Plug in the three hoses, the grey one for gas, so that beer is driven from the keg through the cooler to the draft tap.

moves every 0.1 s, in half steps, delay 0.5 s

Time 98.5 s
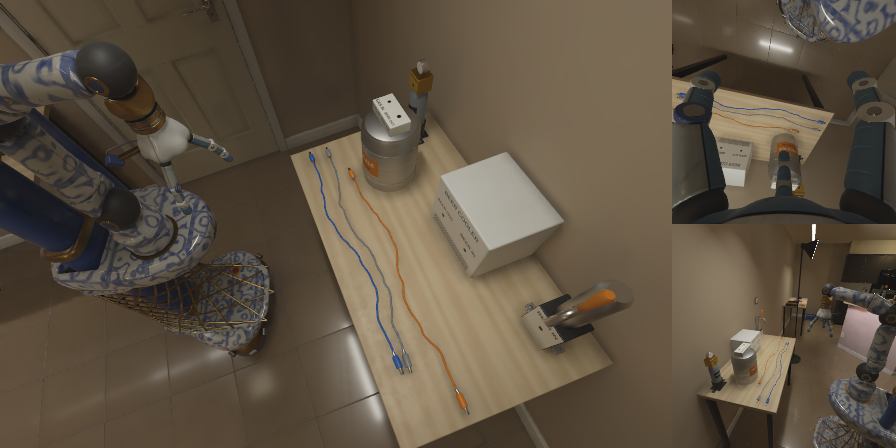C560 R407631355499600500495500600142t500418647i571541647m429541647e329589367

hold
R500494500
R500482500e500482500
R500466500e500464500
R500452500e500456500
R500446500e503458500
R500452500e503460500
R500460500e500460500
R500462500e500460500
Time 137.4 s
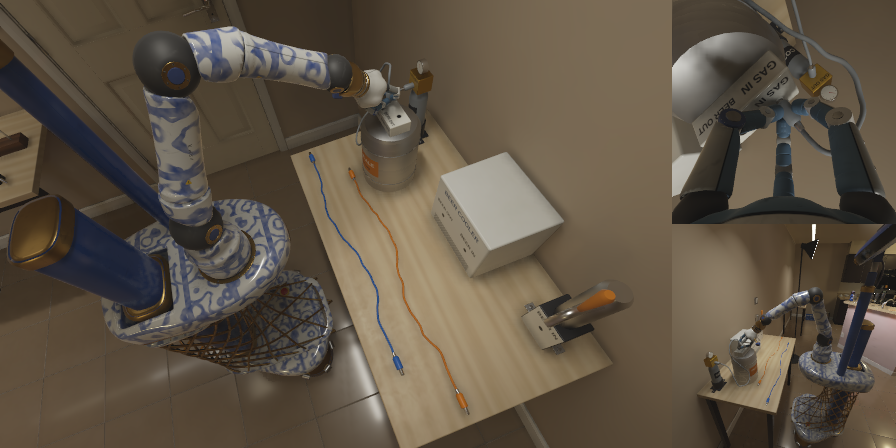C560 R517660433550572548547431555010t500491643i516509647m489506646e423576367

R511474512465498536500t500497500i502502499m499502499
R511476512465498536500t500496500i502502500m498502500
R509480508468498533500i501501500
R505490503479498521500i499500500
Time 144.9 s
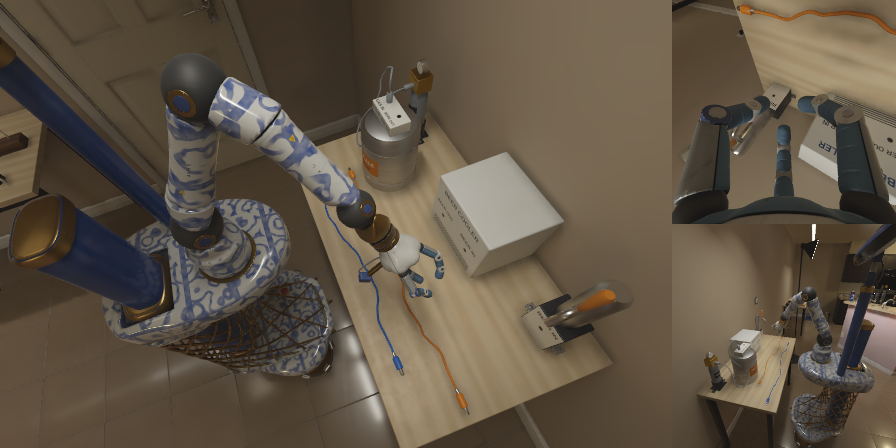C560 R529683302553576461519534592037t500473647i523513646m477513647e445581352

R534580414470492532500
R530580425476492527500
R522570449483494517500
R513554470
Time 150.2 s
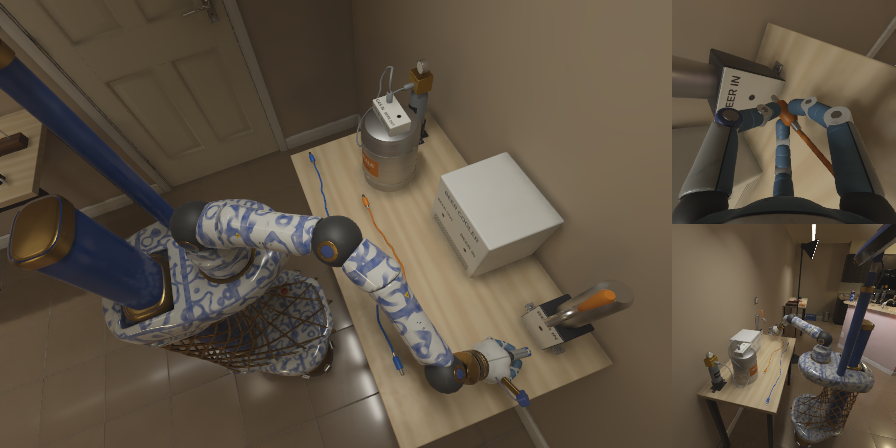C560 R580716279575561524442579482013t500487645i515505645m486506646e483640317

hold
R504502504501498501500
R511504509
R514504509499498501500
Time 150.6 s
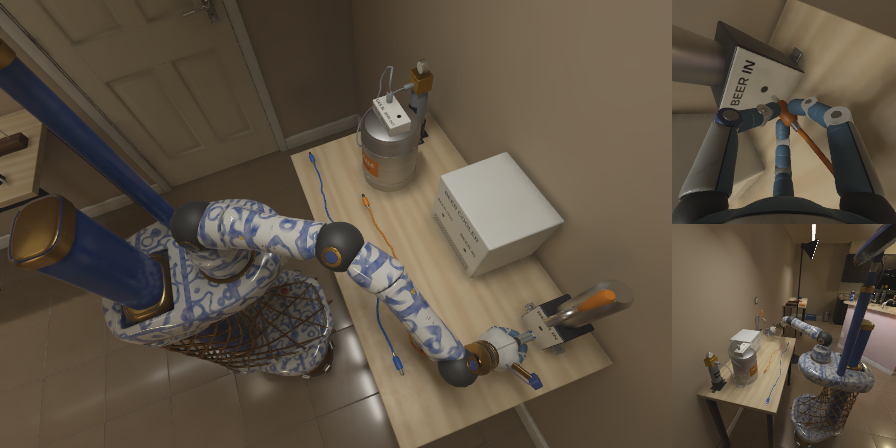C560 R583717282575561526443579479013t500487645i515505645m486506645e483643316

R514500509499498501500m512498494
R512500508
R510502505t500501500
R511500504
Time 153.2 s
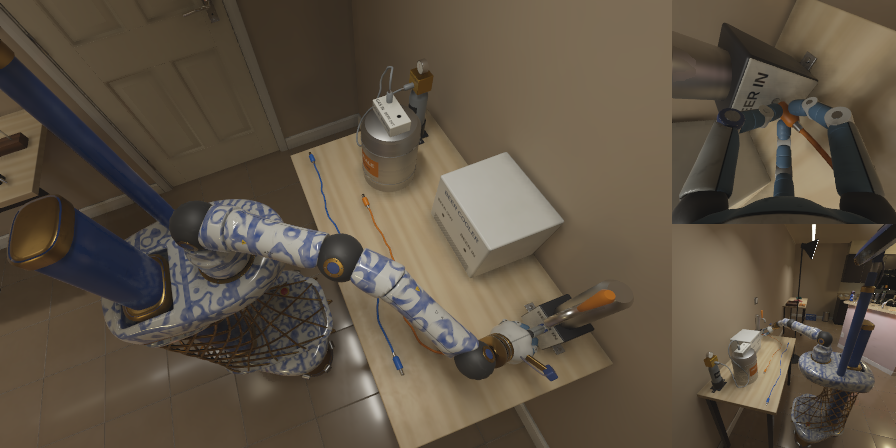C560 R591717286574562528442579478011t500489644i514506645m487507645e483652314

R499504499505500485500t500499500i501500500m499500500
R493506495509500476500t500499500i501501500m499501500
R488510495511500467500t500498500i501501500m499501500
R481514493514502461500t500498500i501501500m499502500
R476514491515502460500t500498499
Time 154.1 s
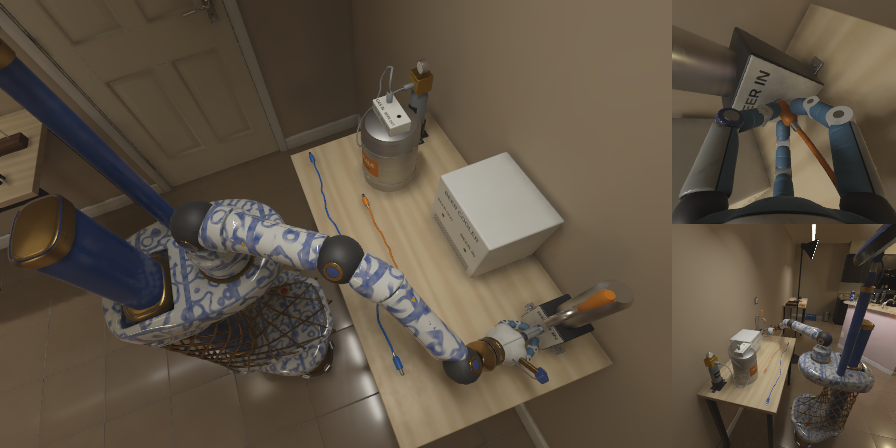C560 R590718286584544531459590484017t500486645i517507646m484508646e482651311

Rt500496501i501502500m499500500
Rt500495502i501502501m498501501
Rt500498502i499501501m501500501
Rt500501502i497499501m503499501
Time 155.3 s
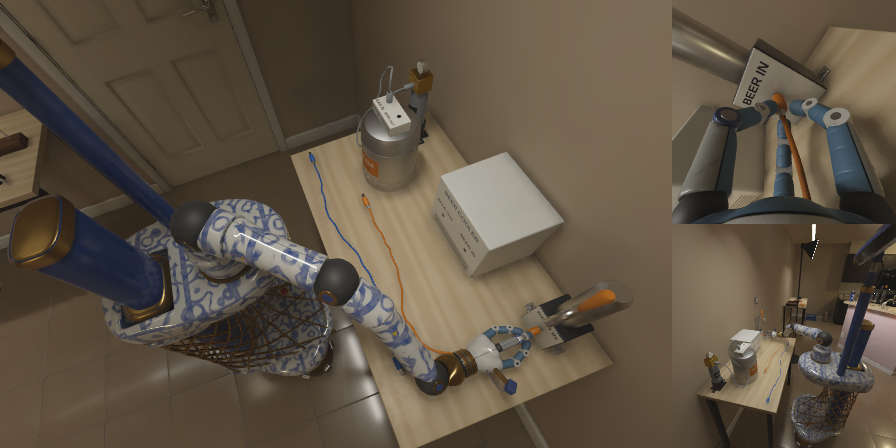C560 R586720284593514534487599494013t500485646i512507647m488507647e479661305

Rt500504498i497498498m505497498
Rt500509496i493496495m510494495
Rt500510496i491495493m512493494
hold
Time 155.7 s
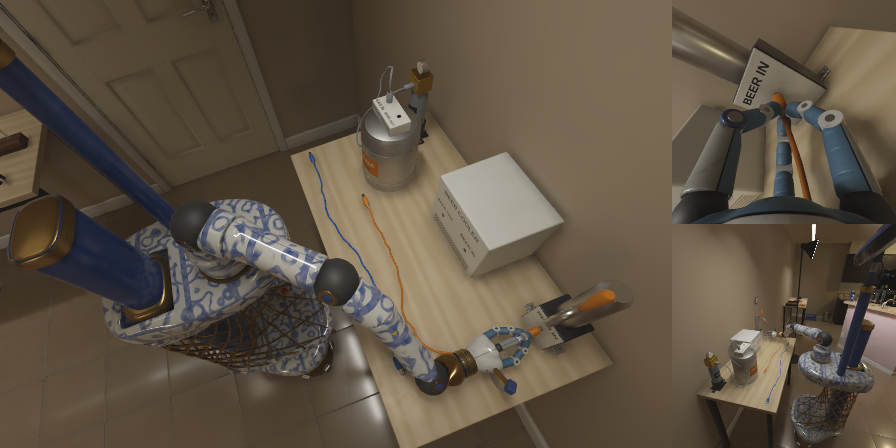C560 R586720284593514534487599494007t500487647i508505647m489506647e479661305

hold
R503498500
R508496501
R514496504t500508496i491494494m512493493
R521496508t500509495i489493493m513492492
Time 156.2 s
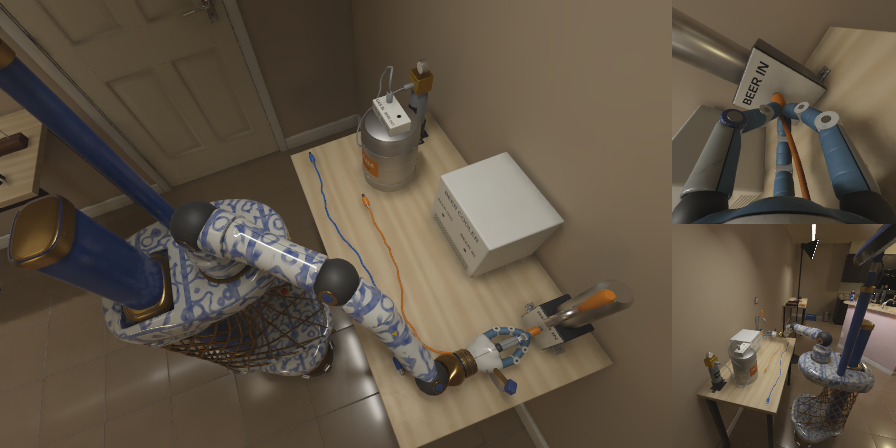C560 R586720284593514534487599494004t500489646i507504646m490506647e479661305

R526496514t500510495i488493492m514491491
R530498516i488492492m515490491
R533500519m516489491
R533500519
R532502518
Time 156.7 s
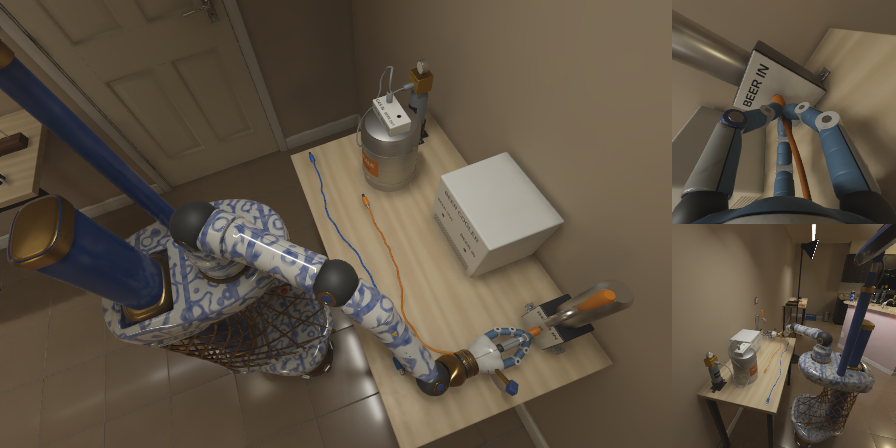C560 R587720284593514534487599494004t500491645i506505646m490508647e479662305

R526502514t500506498i492494496m512491494
R516502510t500503499i495496497m509493495
R505502503
R497502497
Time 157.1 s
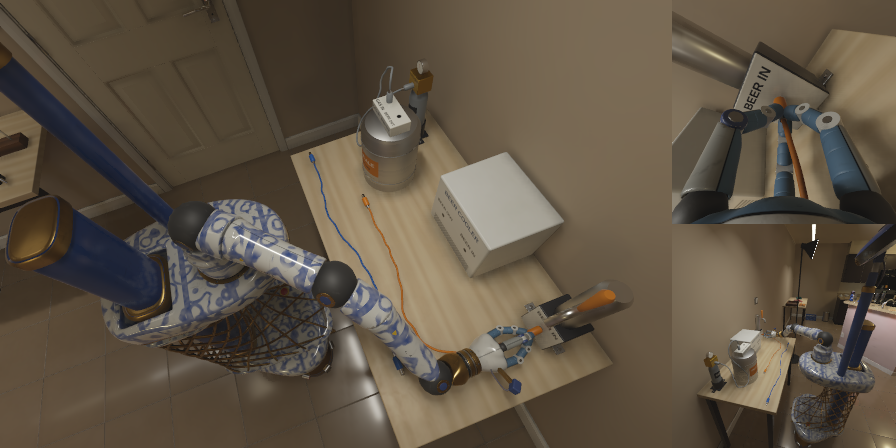C560 R589719285593514534487599494004t500491645i505505645m489508647e479664305

R490502495
R492500497
Rt500506498i493495496m511493495
Rt500507497i492495495m512492494
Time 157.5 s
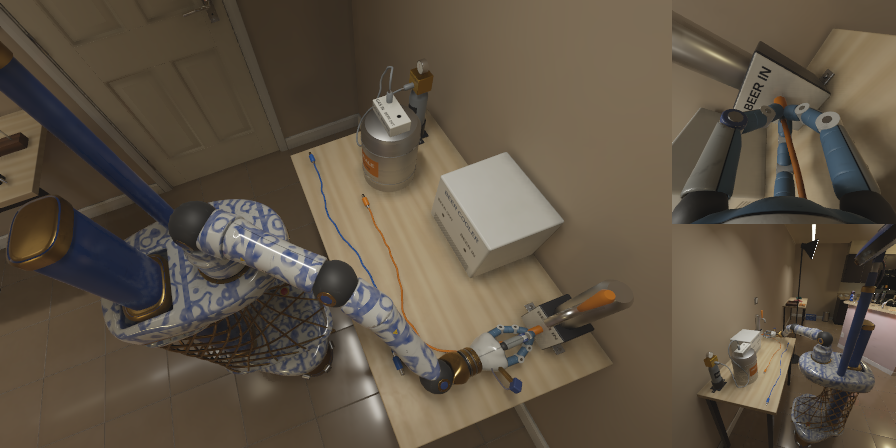C560 R588719285593514534487599494004t500490645i506505645m489508647e479663305

Rt500508496i491494494m513492492
Rm513492492
R499500499t500503498i497498497m507495495
R497498500t500492500i508505500m496502498
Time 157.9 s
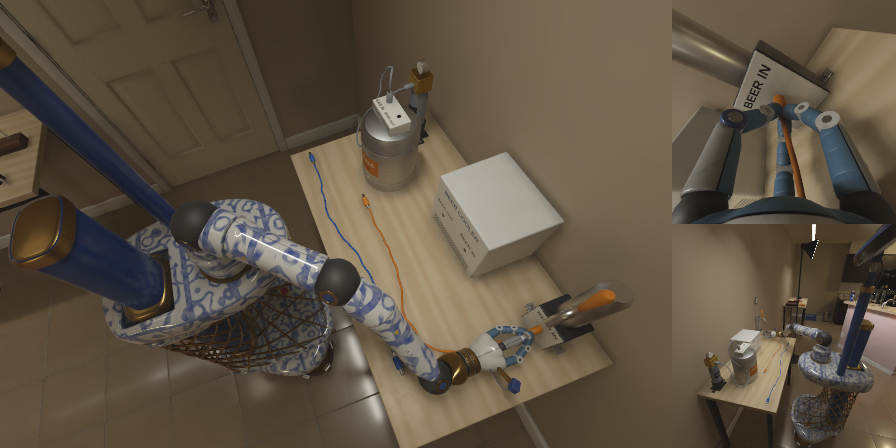C560 R587720284593514534487599494004t500489646i506504646m490507647e480662305

R482488495t500485500i516510501m488506499
R462472491501500501500t500485501i517511502m487507500
R454444503501502507500i512507501
R453424525503502516500t500497500
R445436565506496522500
R439462597506488524500
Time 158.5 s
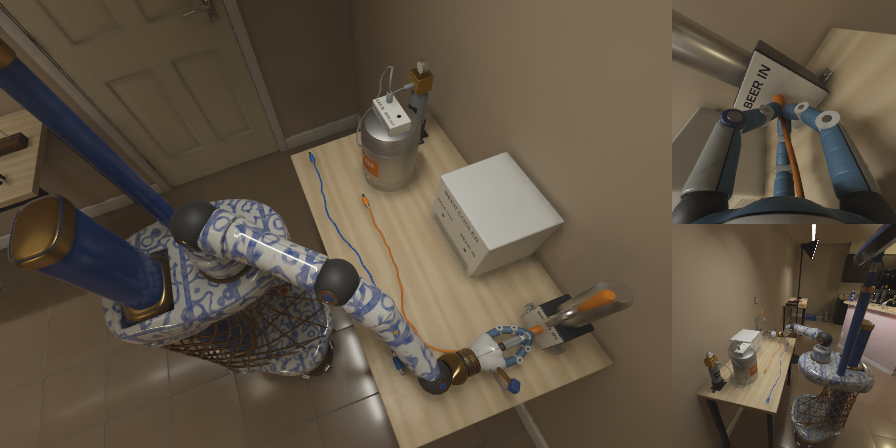C560 R586719284593514534487599494014t500483646i511506645m487508646e480660305

R435482611506482524500
R432490613503478524500m501500500e487424552
R428496612501472523500
R427502607499468523500
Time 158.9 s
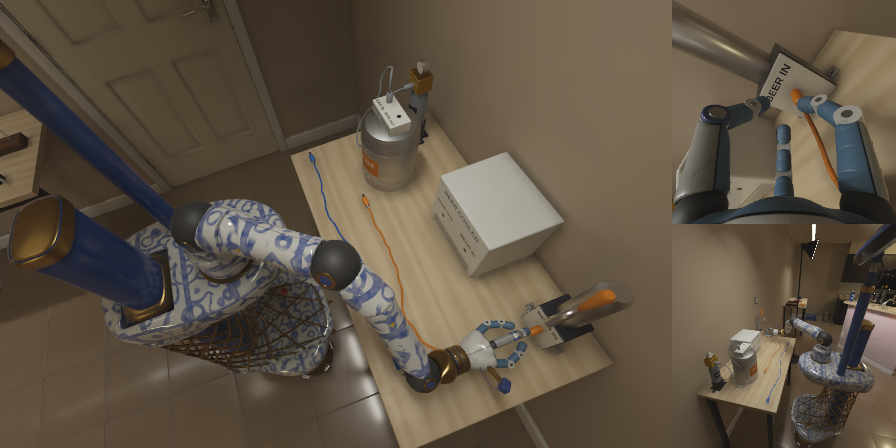C560 R577707286592520532480598496037t500473647i523513646m477513647e481635313

R423506606496464520500
R420508603493462517500
R419510601492456515500
R419512601491452514500
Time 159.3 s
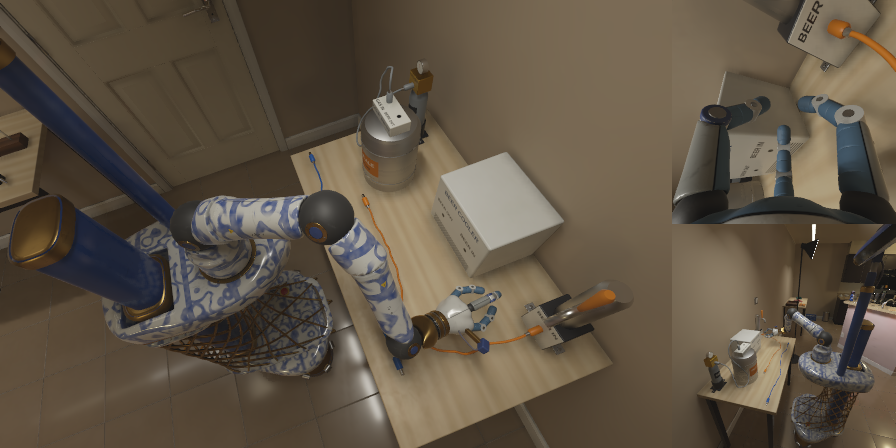C560 R562704310583534544464593495037t500474646i523513646m477514647e478618325

R419512601488448508500
R417510600486444505500
R416508601483440502500
R416508601482436497500
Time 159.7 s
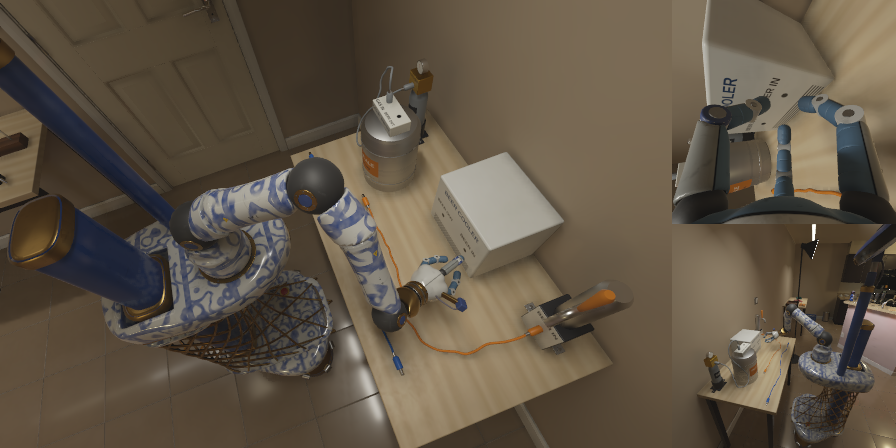C560 R545706332565546560455588482037t500474646i523513646m477514647e475611334

R417508600483432493500e483490563
R417512597484430490500e483494566
R423522594485432489500e486502563
R434534585489440491500e495512558
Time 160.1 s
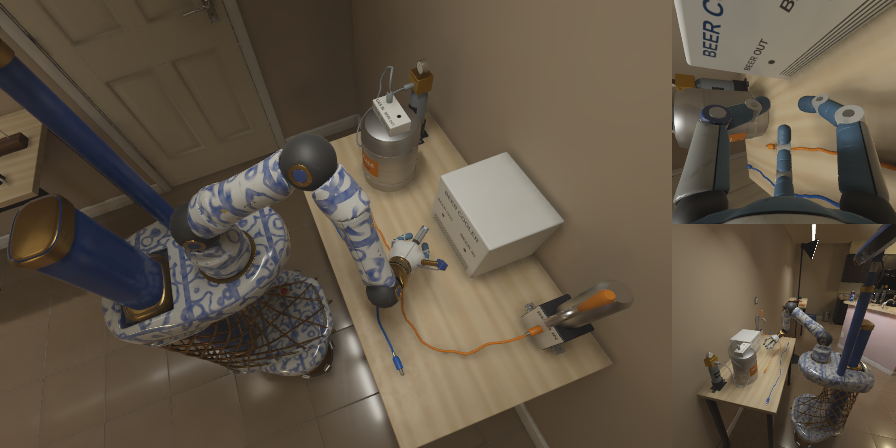C560 R526708354537555575462582458037t500474646i523513646m477514647e473606344

R455542558495462494500
R477542534499482499500
R489526515
hold
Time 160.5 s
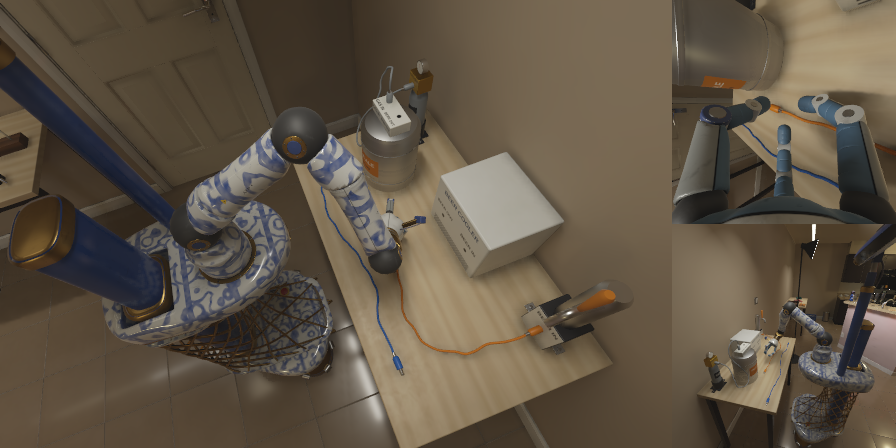C560 R508711374503564577494577436037t500474646i523513646m477514647e469604357

hold
hold
R501510513500494500500
R500522527500490500500
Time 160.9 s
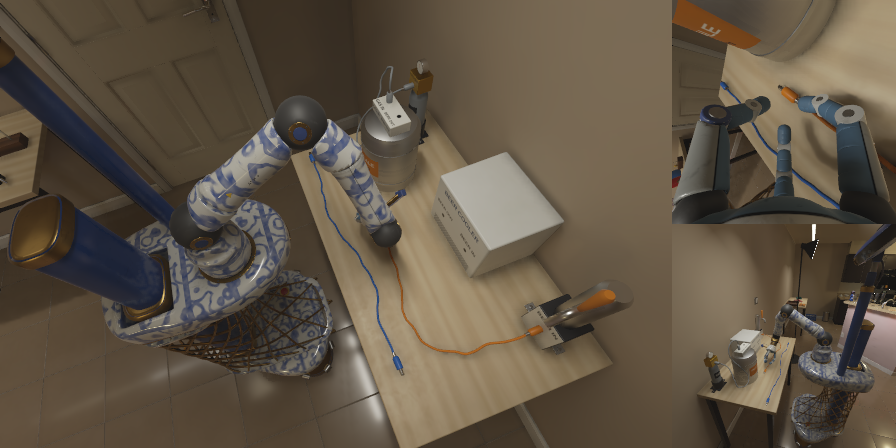C560 R499720386486567573512574434037t500474646i523513646m477514647e470609363

R499532535500488500500
R499536535499488499500
R498534528499492499500
R497528518500496500500
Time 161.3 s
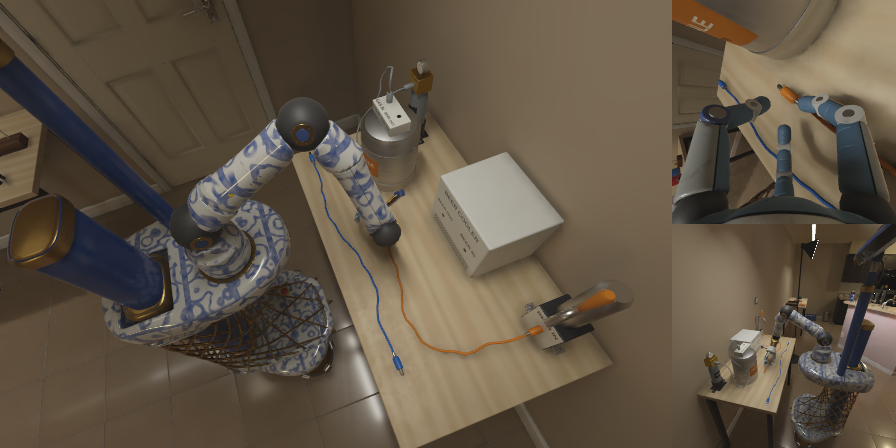C560 R499720386486567573512574434037t500474646i523513646m477514647e471610364

R499514508
hold
Ri500500501
Rm499501500
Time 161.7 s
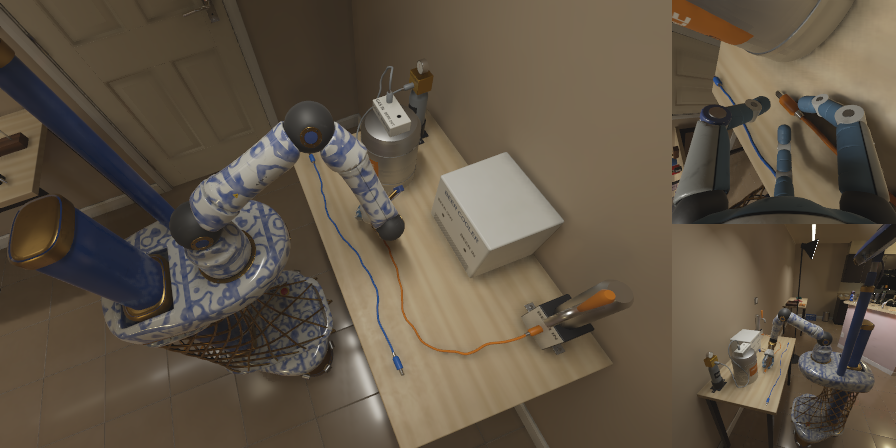C560 R499727393480567571518574435037t500474646i523513646m477514647e473616368

Rt500503500i499500501m502499500
R497504500t500505500i496498500m504498500
R497506500i495498500
R497508500t500505500i495498500m504498500
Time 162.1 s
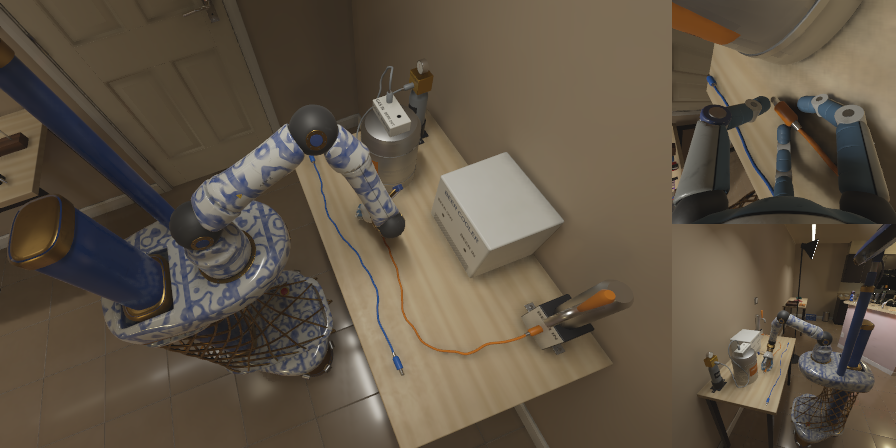C560 R498730395479567571519574436036t500474646i523513647m477513647e474618368

R500510500t500505500i495499500m504499500
R500510500t500505500i495499500m504499500
R499510501t500505500i495500501m504500501
Rt500505500i496501501m504501501
Rt500501499i498503500m501504500
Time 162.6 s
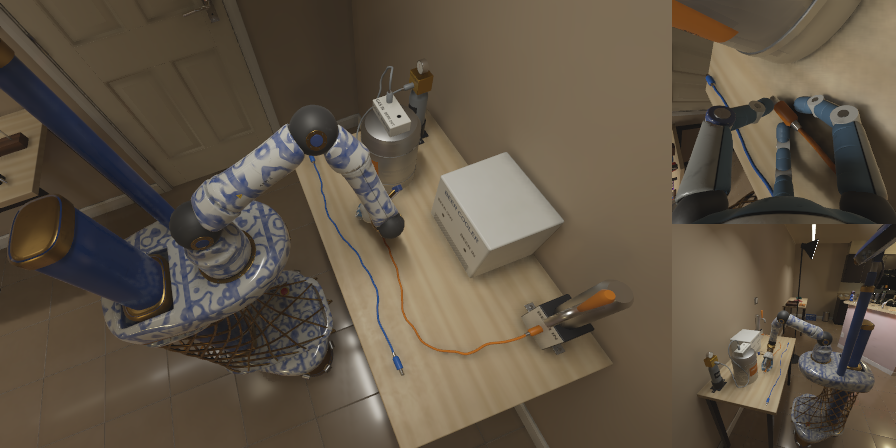C560 R498730395479567571519574436026t500479646i519509646m481509646e474618368

Rt500504498i494502498m505502498
Rt500508496i490499495m509499496
R500494503t500509496i489498495m511498496
R499478501
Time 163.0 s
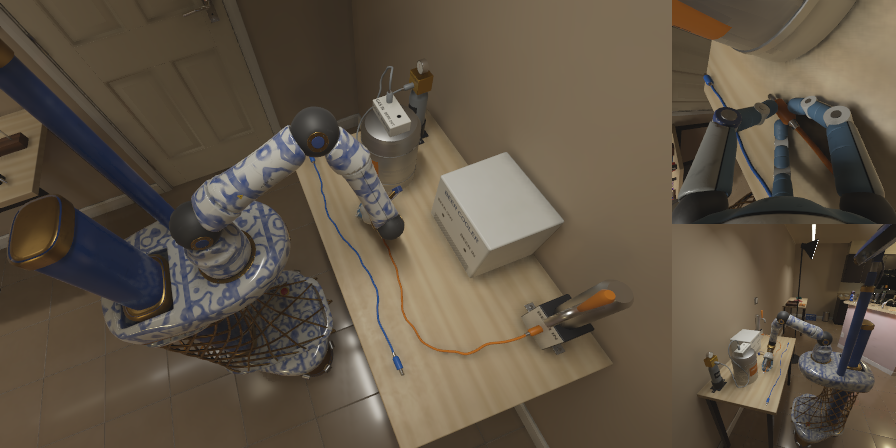C560 R498731394479567571519574436017t500483647i515504646m484505646e474619368

R500460500t500506497m510497495
R501450499500502500500t500503498i490496495m511496494
R506448495503516503500e478460496
R509450486504532504500m511496495
R519462476504544507500t500503499m511497495
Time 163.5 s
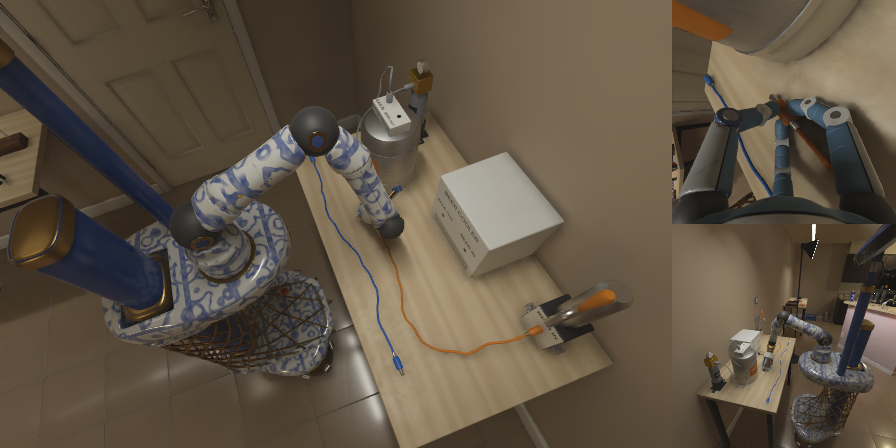C560 R498728395479567571519574436013t500488645i514506645m485506646e473617368

R528476465504550510500i489497495
R533484462504552510500
R533488462505552509500
R532488461505552509500
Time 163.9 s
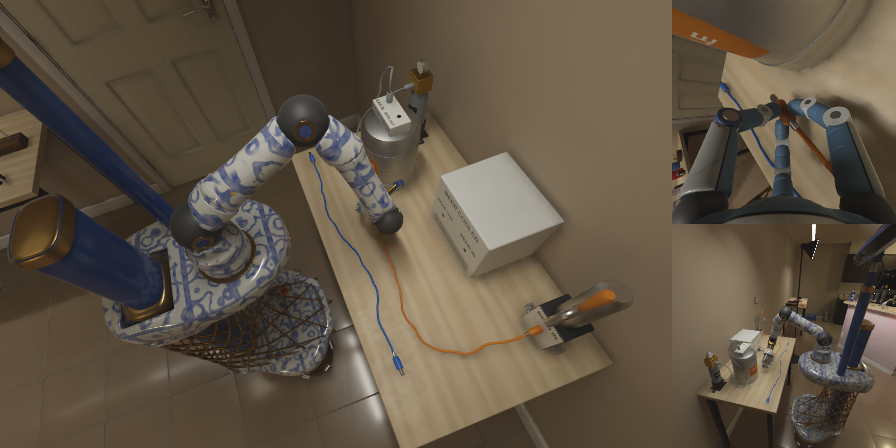C560 R500718393490566575507575435013t500487645i514505645m485505645e469608366

R535488461505552509500
R535490461505554509500
R535488461505554509500
R536488460507552507500e490486498
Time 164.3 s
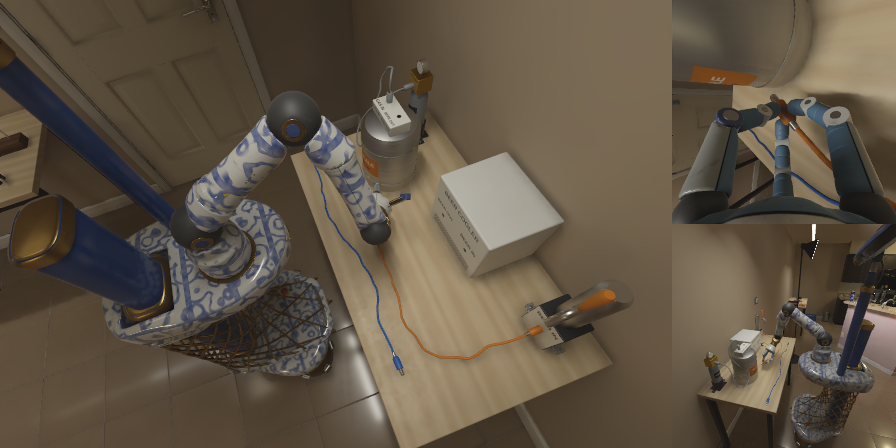C560 R508714385515563576477577441013t500487645i514505645m485505645e467603361

R538490458507552505500
R541492456507552505500
R547494453507552505500
R552502456508550503500
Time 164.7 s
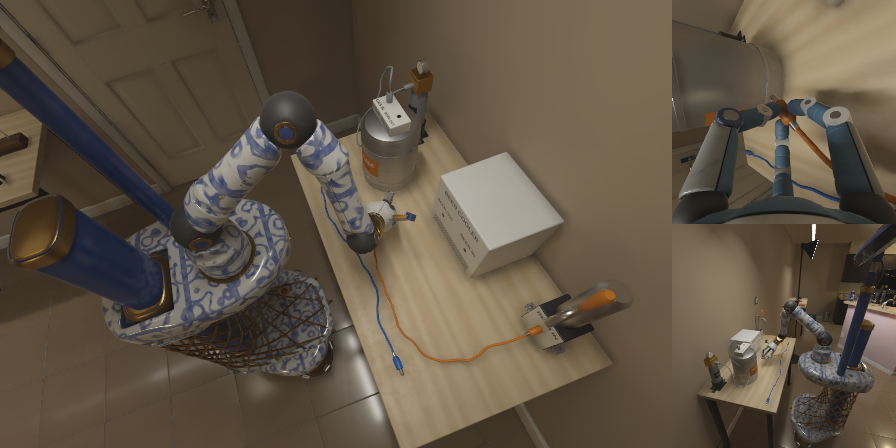C560 R516712376540562568451577459013t500487645i514505645m485505645e465599357

R556508464507544502500
R554514479503530500500i488497495
R546514497501514499500t500502499m512497495
R527510503
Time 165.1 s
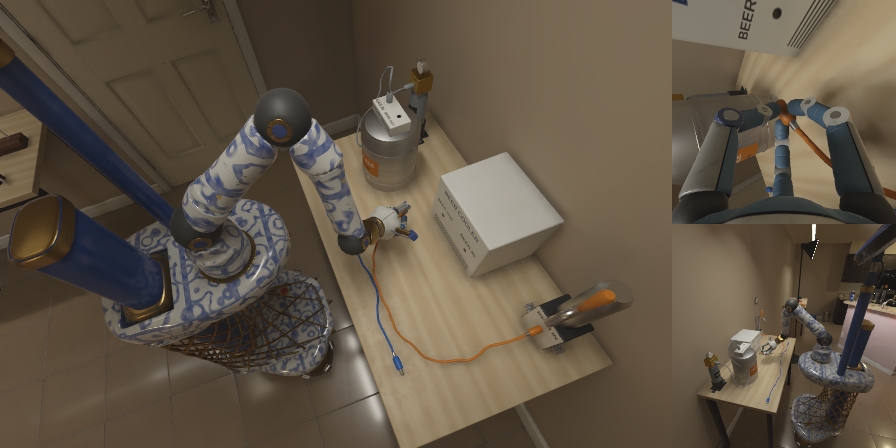C560 R526710366561560552437576485013t500487645i514505645m485505645e464598357

Ri488497494
R500500500499500499500
R499500501m512497494
hold
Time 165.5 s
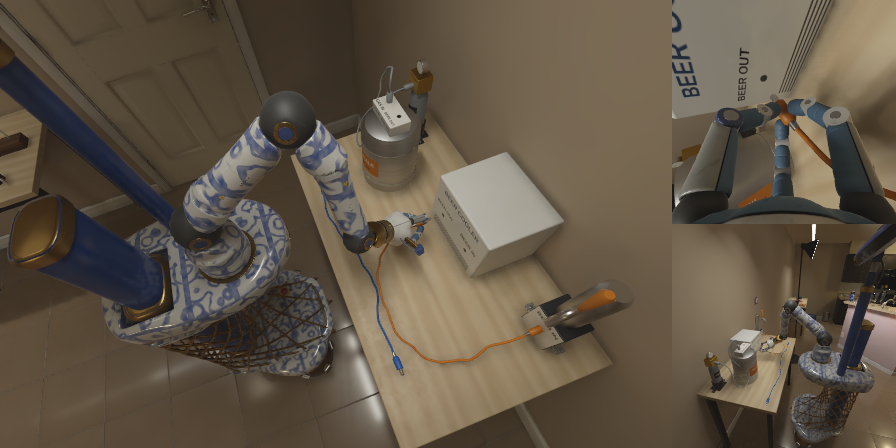C560 R536713362569559542435576499013t500487645i514505646m485506645e467601358

hold
R505500503
R512500508i488498494
R515500508
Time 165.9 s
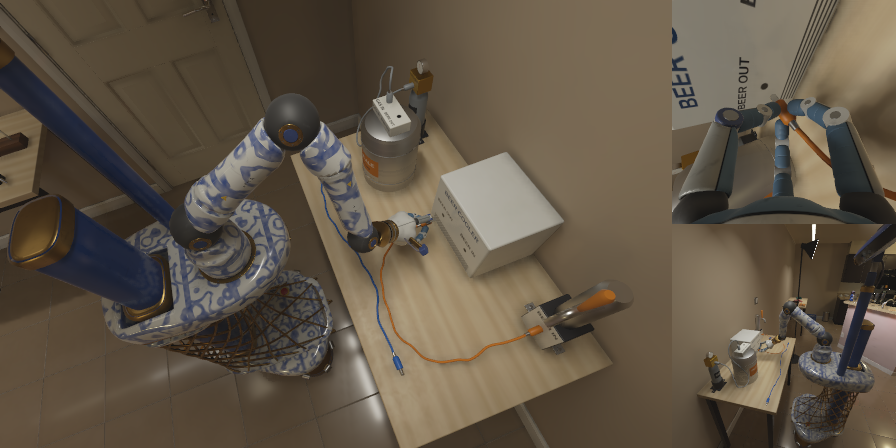C560 R537713362569559542436577498013t500487645i514505645m485506645e467602358

R514500507
R512500505
R511500504
R511500504
